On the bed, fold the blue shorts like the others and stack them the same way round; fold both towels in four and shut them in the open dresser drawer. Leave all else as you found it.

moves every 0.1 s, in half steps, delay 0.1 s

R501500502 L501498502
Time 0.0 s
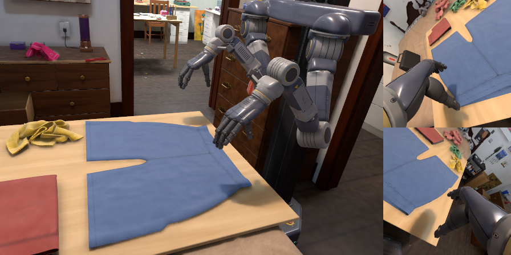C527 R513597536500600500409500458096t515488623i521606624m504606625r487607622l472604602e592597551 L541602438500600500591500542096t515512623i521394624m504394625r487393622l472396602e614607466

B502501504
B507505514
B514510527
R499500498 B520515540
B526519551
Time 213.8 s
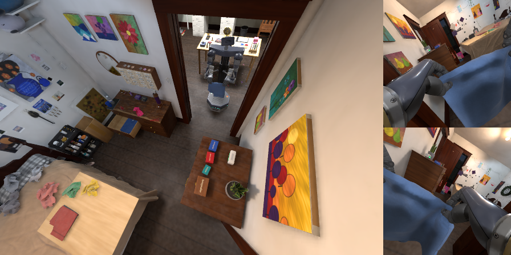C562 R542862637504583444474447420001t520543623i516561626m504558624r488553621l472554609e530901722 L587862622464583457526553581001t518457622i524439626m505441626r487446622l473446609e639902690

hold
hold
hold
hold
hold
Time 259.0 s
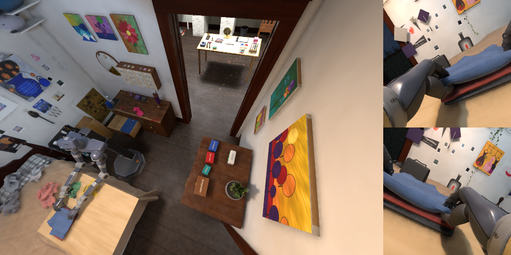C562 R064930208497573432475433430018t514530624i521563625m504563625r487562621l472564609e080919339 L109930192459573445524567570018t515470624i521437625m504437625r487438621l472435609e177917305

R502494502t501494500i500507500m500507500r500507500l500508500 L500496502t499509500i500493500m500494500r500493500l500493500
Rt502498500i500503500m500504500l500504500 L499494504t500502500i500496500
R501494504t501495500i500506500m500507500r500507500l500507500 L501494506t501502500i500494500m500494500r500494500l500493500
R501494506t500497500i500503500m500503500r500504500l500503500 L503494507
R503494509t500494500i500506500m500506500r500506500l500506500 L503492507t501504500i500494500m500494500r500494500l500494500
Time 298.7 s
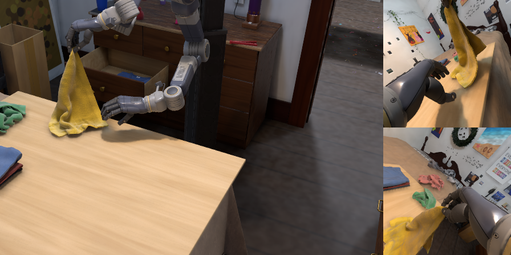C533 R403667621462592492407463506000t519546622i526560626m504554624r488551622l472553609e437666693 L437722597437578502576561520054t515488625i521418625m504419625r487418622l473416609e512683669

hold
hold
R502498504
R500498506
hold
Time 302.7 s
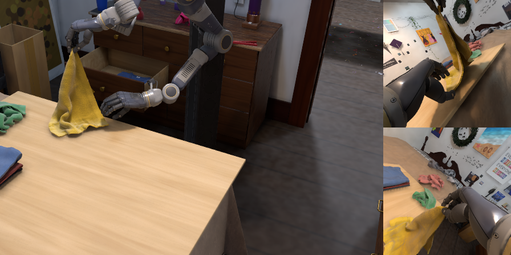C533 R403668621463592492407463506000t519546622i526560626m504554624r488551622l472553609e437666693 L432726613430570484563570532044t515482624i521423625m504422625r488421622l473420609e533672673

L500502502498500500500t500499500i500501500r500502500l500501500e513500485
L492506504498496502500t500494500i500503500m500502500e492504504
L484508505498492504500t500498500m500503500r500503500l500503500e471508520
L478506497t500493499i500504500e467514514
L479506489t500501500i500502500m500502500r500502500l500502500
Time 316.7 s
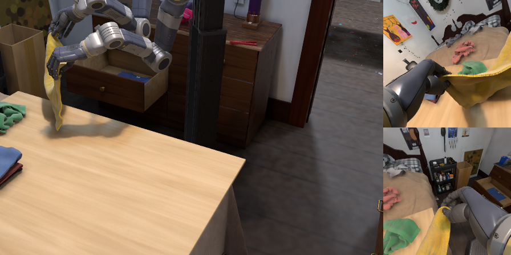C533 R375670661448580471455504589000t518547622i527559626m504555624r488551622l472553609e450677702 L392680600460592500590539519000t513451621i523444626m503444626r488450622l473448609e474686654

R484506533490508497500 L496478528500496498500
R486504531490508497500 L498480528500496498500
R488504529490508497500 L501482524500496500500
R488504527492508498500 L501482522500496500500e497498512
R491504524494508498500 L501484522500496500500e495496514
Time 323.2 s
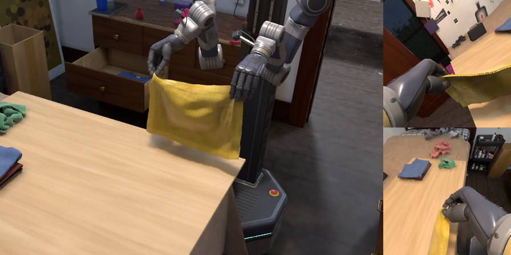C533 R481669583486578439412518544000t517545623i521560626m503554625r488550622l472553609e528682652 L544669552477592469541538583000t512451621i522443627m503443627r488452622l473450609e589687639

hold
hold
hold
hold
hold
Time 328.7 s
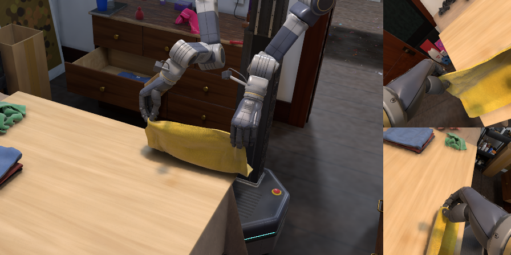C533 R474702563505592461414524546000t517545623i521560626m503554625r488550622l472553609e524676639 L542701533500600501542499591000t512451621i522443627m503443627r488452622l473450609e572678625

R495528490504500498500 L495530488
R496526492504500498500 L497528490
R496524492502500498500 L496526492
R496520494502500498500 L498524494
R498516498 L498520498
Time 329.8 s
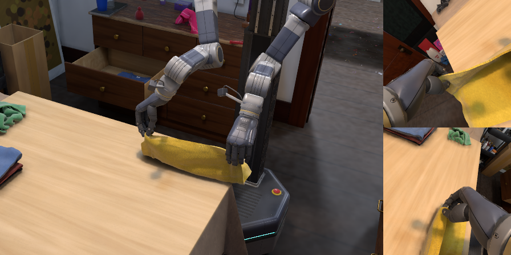C533 R472711560507593465415524547000t517545623i521560626m503554625r488550622l472553609e522674636 L540711529500600500542500591000t512451621i522443627m503443627r488452622l473450609e573679624

R507506514500500498500 L506504508492500504500
R511506519 L507508514488500505500
R513508521 L509510515486500507500
R515512525498500498500 L511512517484500507500
R516512527498500496500 L511512521482498507500
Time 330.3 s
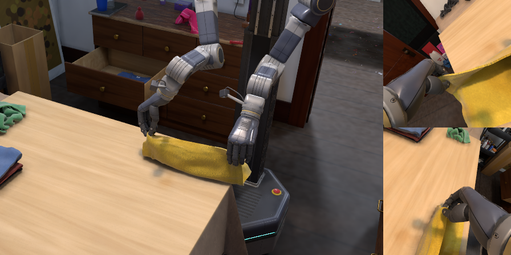C533 R474713564508593464415525547000t517545623i521560626m503554625r488550622l472553609e524677641 L541713531496599490541511590000t512451621i522443627m503443627r488452622l473450609e582684631

R516514529 L513514525481500509500
R516514531498498498500 L515516527479500511500
R516514533498498496500 L516518529477500511500
R518516533 L518518531477500511500
R518518533498500496500 L520518533477500511500
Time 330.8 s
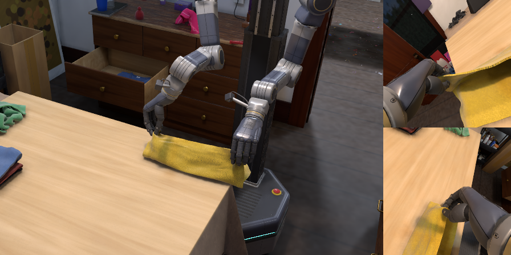C533 R479717572511592463416529546000t517545623i521560626m503554625r488550622l472553609e525682650 L545718537487595470539532586000t512451621i522443627m503443627r488452622l473450609e607690640

R516520531498500496500 L518518533477500511500
R514522529498498496500 L514520531477500511500
R513524527 L514524529479498511500e570486496
R513524525498500498500 L513526527481498511500
R511524521496500498500 L511526525481500509500
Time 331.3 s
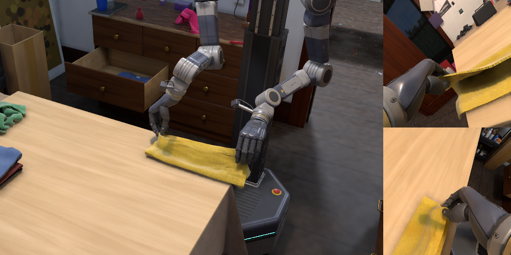C533 R483724579514591462416532545000t517545623i521560626m503554625r488550622l472553609e525686660 L549723544479585451535553577000t512451621i522443627m503443627r488452622l473450609e631687640

R509522519 L513526521484500507500
R507520516498498498500 L509522519486500507500
R507518512 L505518514488500507500
R505514512498500500500 L503514512490500505500
L502506508494500504500
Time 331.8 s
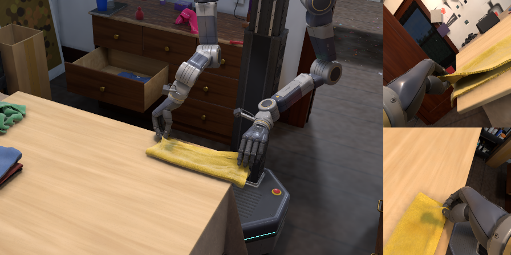C533 R486730583516590460416534543000t517545623i521560626m503554625r488550622l472553609e524688667 L551730549473576440531566569000t512451621i522443627m503443627r488452622l473450609e635685639

hold
R500500500
hold
hold
hold
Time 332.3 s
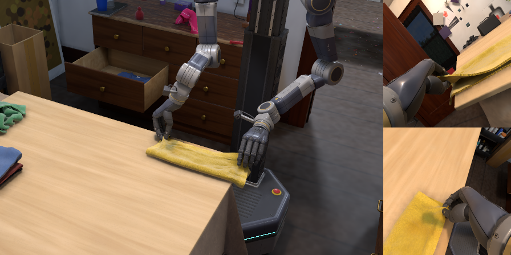C533 R486730584516590459416534543000t517545623i521560626m503554625r488550622l472553609e524688667 L551730549473574439531567568000t512451621i522443627m503443627r488452622l473450609e636685639

Rt500510496i500488496m501497498r500501500 L500494498t504493497i498512495r500499500l500499500
Rt499502499i500493498m501500499r500504500l500504500 L498492496t504501500i498507497m501504497r500495500l499495500
R500498502t498491501i500499499m501506500r500510500l500507500 L498494496t503513502i499499498m501497498r500490500l500492500
R498498504t497490502m500505500r500508500l500507500 L498496498t503513503i499499499m501499499r500492500l500493500
R498496504t497484501i499505499m500509500r500508500l500508500 L500496500t503520503i498493499m502493499r500489500l500489500
R496496504t499491501i500504500m500504500 L500496502t501510502i499494500m501495500r500493500l500494500
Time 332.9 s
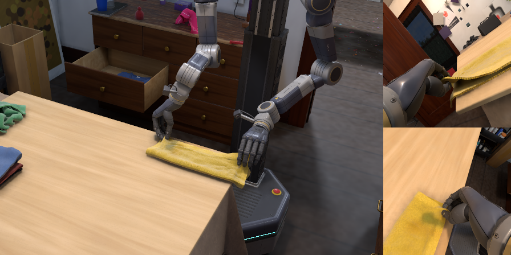C533 R485730584516590460416534543008t515537624i521559625m504559625r488559622l472560609e523688667 L551729548473574439531567568006t515463624i521442625m504441625r488443621l473442609e635686639

R496496504t500491500i500508500m500507500r500508500l500508500 L500496502t500509501i499489500m501489500r500491500l500490500
R496494504t500497500i500504500m500503500r500505500 L502496502t500503500m500493500r500495500l500494500
R496492504t500494500i500506500m500506500r500507500l500508500 L502494504t500505499i499490499m501490499r500493500l500492500
R496490504t500497500i500503500m500503500r500504500l500504500 L504494508m500494499r500496500
R496484504t500495500i500505500m500505500r500505500l500505500 L503494512t500506500i500492499m501492499r500494500l500493500
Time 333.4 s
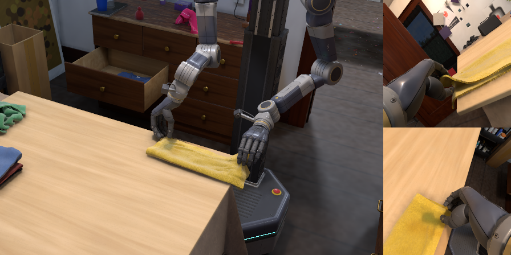C533 R484729584516590459416534543028t515525624i521568625m504568625r488569622l472571609e523688667 L551728548473574439531567568032t515474624i521427625m504427625r488431621l473429609e636685639

R496478506498498500500 L505496514t500507500i500492500m500493500r500493500l500493500
R492470508494498504500t500495500i500505500m500505500r500504500l500504500 L507494514t500506500i500493500m501493500r500494500
R487462509488500507500m500503500r500503500 L507494516t500507500i499493500m500493500r500494500l500494500
R483454511485500509500 L509492521r500496500
R479450515485500509500 L509490523t500506500i499495500m500496500r500495500l500495500
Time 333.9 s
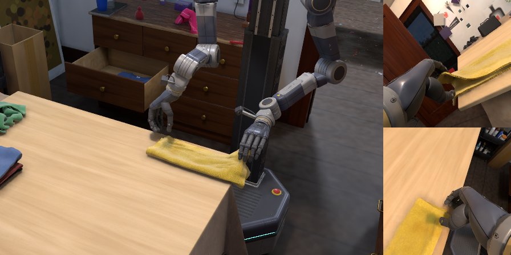C533 R482721586513588454415534540040t514519624i521574625m504574625r488574622l472576609e522689671 L553727552473574439531567568052t515484624i521416624m504416624r488422621l473420610e640684640

R473446516485500509500 L511488525i500497501r500496500
R469446518486500507500 L513486527i500499501m501500501
R469450518488500507500 L513482527i500501501
R471454516487500509500 L511480527i500502501m500503501
R475464515487502509500 L509478523i500503500m500503500
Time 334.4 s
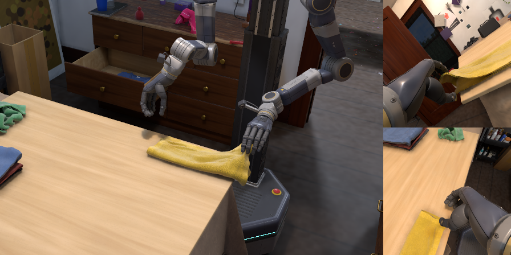C533 R474707589507583444413532536041t514519624i521575625m504574625r488575622l472576609e521689675 L555723558473574439531567568060t515488624i521414625m504413625r488418621l473416610e645681640

R479476513490502507500 L509476519i500503500m500503500
R490488507494500504500 L505484510i499503500m500503500
R498496504498500502500 L502494504
Lm500502500
Li500501500
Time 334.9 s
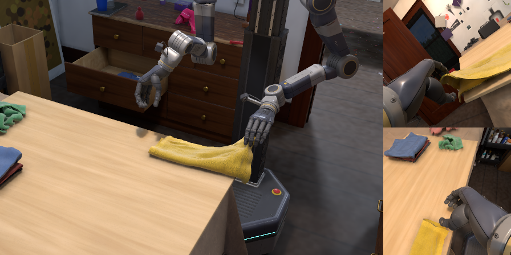C533 R470702591502578438411530535041t514519624i521575625m504574625r488575622l472576609e520690679 L557719562473574439531567568055t515488624i521418626m504418625r488418621l473416610e649679641

hold
Rt501501500i500499500 Lt500499501r500503500l500503500
R506500498 L498498496502500500500r500501500l500501500
R510500493i500501500r500499500l500499500 L494498492506502498500t500499500r500503500l500502500
R517502487t500505499i500499500m500499500 L493498488508502498500t500495499i500503499m500502499r500505500l500504500
R519502485t500502500i500498500m500498500r500498500l500498500 L493498486508500498500t500498500i500503500m500502500r500501500l500501500
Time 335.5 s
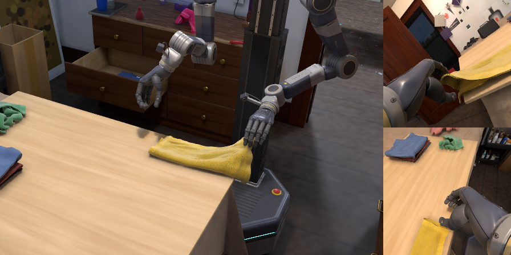C533 R471702590502578438411530535039t515520624i521575625m504574625r488574622l472576609e520689678 L556719560473576441532565569053t515487625i521419626m504419625r488420621l473418610e647680642

R523504485t500504500i500498500m500499500 L493496484508500498500t500496500i500503500m500502500r500504500l500504500
R527504484t500500501i500498500m500498500r500498500l500498500 L493496484508502498500t500499500m500502500r500499500l500500499
R531506480t500502500i500499500 L493496484510502497500t500495500i500503500m500501500r500504500l500504500
R535506476t500508498i500496499m500497499r500498500l501498500 L491496483512502497500t500499500m500503500r500501500l499500500
R540508474t500502500i500500501m500499500r500498500 L491496481512502497500t500496500i500503500m500501500r500505500l500504500
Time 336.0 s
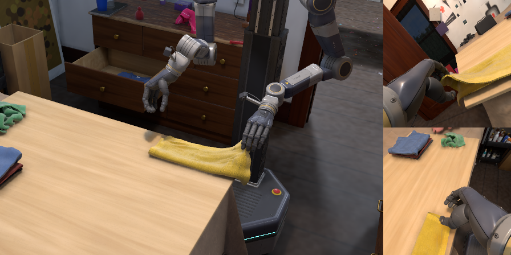C533 R479703584502578438411530535033t515524624i521572625m504572625r488572622l472573609e521689675 L554719556474582449534557575044t515482624i521423626m504422625r488424622l473423609e643682642

R544510472502500498500t500505499i500498500m500499500r500497500l500497500 L491498481512502497500t500499500m500503500r500501500l500501500
R550510467510498493500t500498501m500498501e527492455 L491498483514502497500t500496499i500502499m500501500r500504500l500504500
R554510461519496487500t500501500m500499500r500496500l500496500 L491500483516502497500t500491499i500505499m500502500r500503500l500504500
R565512456525496483500t500506499i500496500m500498500 L491504483514502497500t500499500i500501500m501500500l500503500
R569514454529496482500t500503501m500495500r500496500l500496500 L491508485514502497500t500496500i500503500m500502500r500502500l500502500
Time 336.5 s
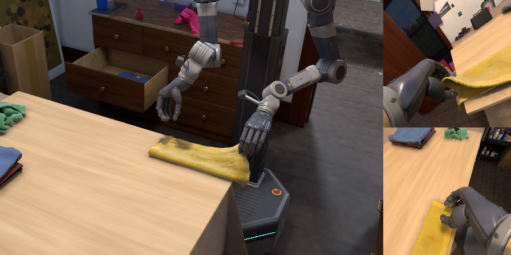C533 R493707575509584446413532537026t515528624i521569625m504569625r488567622l472569609e528686661 L551719551475589461537545581033t516475624i521428625m504426625r488429621l472427609e637685638

R569516454531496480500t500501501 L493512486516502497500t499502500m500503500r500499500l500499500
R567518456531496480500t500500501i500496500m500495500r500496500l500497500 L493512490516502497500t500498500i500501500m500501500r500502500l500501500
R558518463527496482500t500501500m500496500 L494512494514500497500t500492499i500503500m500502500l500502500
R548518471523496485500i500498501m500499500l500498500 L498512498512500497500t500500501i500499500m500500501r500503500l500503500
R539520476513498491500t500506498i500499499m500499499 L500512502508502498500t500495499i500503500m500503500r500503500l500503500
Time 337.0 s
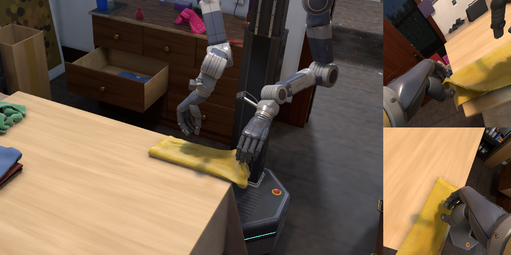C533 R511712563526592472417536543017t515531625i521563625m504562625r488562622l472565609e534674640 L550723548478594475539532586027t515471624i521430625m504428625r488431621l472429609e629688636

R533520482504500496500t500501500i500498500m500499500 L500514506506502498500t500504500i500500501r500498500l500498500
R529518486t500503499 L502514508506500496500
R525518487t500499501 L503512510506498496500m500501500l500498500
R521518489t500502500m500499500 L503512512504500498500t500502501
R517516491t500499501 L503514514504500498500
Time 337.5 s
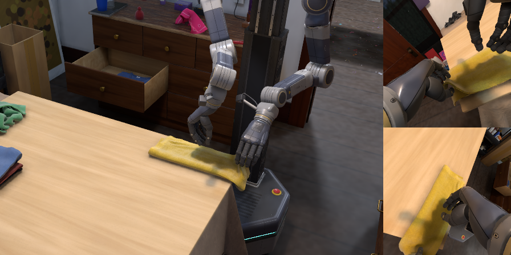C533 R520718558528593476418536544012t515534624i521561625m504561625r488562622l472564609e536671636 L550727549480596482540525588029t515475624i521431626m504430625r488430622l472428609e628688636

R514516495t500499500 L505512514504500498500
R510514497i500499500r500499500l500499500 L505510512504500498500
R506512498 L503510512504500498500
R504508500 L503508512
R502504502 L502504508
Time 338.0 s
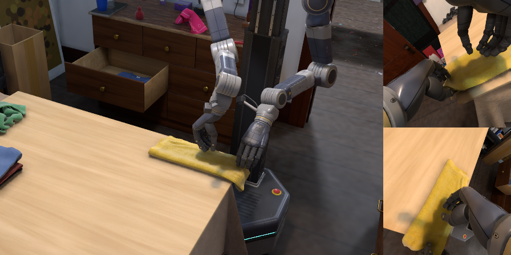C533 R523722557528593476418536544012t515533624i521560625m504561625r488561622l472563609e536670635 L551731552481597485540521589030t515476625i521431626m504430625r488430622l472428609e630687636

Lm500501500
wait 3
R498498502
L498498504
R498498502
hold
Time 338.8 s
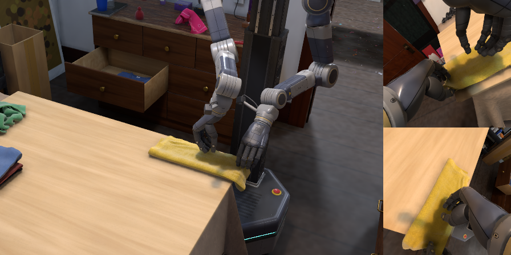C533 R523723556528593476418536544012t515533624i521560625m504561625r488561622l472563609e536670635 L551731553481597485541521589030t515475625i521431626m504431625r488430622l472428609e631687636

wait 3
R498498508
R490498528502500502500
R485500547506500502500
R483502555506500502500
R481502555506500504500
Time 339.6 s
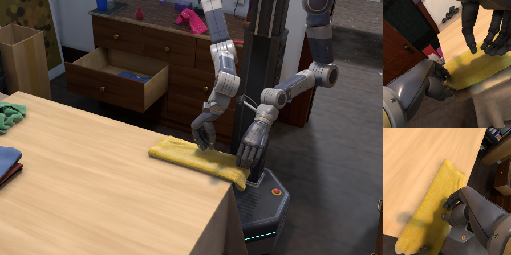C533 R521723563527594478418534545012t515533624i521560625m504561625r488561622l472563609e536675641 L551731553481597485541521589030t515476625i521431626m504431625r488430622l472428609e631687636

R481502553508500504500
R481502549508500504500 Lm501500500
R483504545508500504500
R484506543508500504500
R484510541
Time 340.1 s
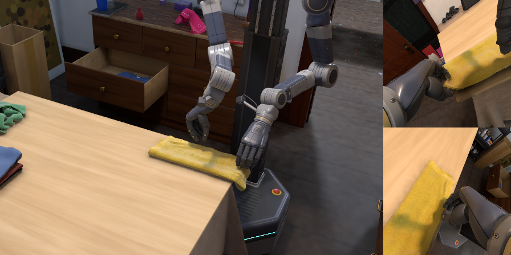C533 R516724575524596484417529547012t515533624i521560625m504561625r488561622l472563609e534679648 L551731553481597485541521589030t515476625i521431626m505431625r488430622l472428609e631687636

R484512537502500502500 Li500500499
R484518535
R486524531 Lm499500500
R489524523 Li499500500
R493520514
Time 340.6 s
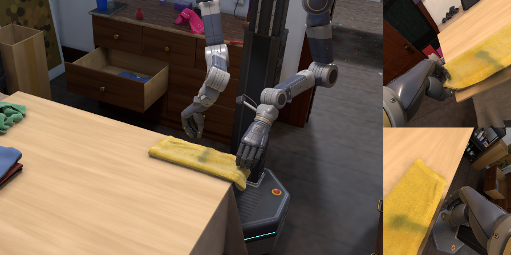C533 R512729586522597486416526548012t515533624i521560625m504561625r488561622l472563609e531684658 L551731553481597485541521589030t515476625i521431625m504431625r488430622l472428609e631687636

R496516504
R496512498
R496506492 L498500500
R495500490
R492500492 L496498498
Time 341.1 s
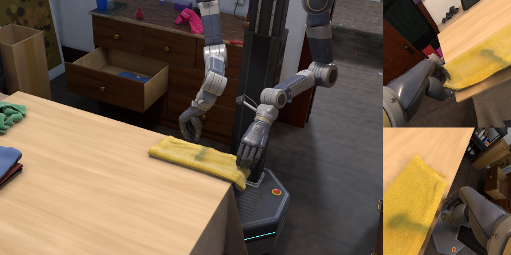C533 R510732585522597486416526548012t515533624i521560625m504561625r488561622l472563609e530684657 L551731552481597485540521589030t515476625i521430625m504431625r488430622l472428609e630687636

R493498490 L496498496i501500500
R493498490500500500500 L494500496m501500500
R493500490 L494500496
R494500492 L494498496
R496498494 L496498496
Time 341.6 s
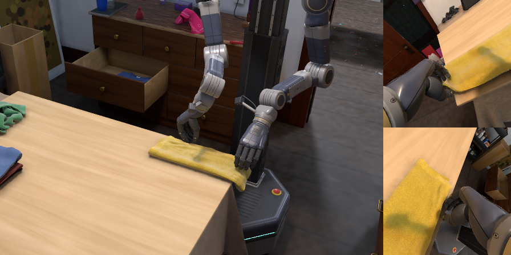C533 R508732582522597486416526548012t515533624i521560625m504561625r488561622l472563609e530683653 L550731551481597486541521589030t515476625i521430625m504431625r488430622l472428609e626688637

R498496498
R500494500 L498500500m499500500
R504486502
R508478500 L500498502
R512478497
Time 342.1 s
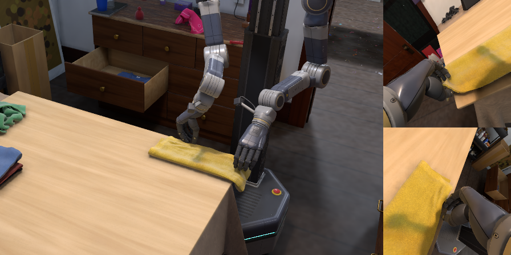C533 R508730581522597486416526548012t515533624i521560625m504561625r488561622l472563609e531682652 L549731550481597485541521589030t515476625i521430625m504431625r488430622l472428609e624688637

R515484489
R516490469
R517494453
R519496445
R517496447
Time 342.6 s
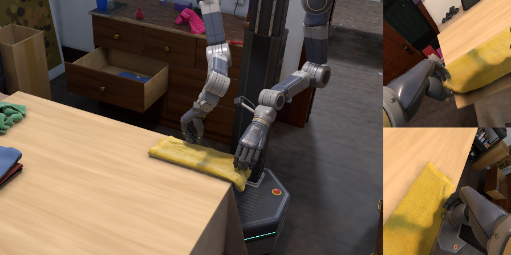C533 R512727574522597486416526548012t515533624i521560625m504561625r488561622l472563609e533679646 L549731550481597485541521589030t515476625i521430625m504431625r488430622l472428609e624688637

R515496455
R512498467
R509502478
R505506486
R503510490
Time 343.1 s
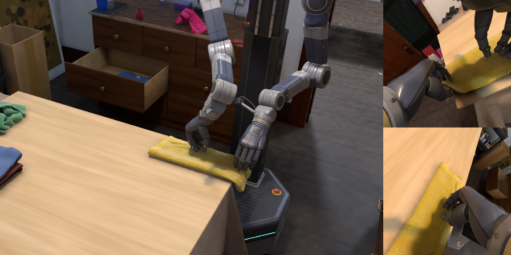C533 R516727563522597487416526548012t515533624i521560625m504561625r488561622l472563609e534671635 L549731550481597485541521589030t515476625i521430625m504431625r488430622l472428609e624688637

R502510494
R502506496
hold
hold
hold
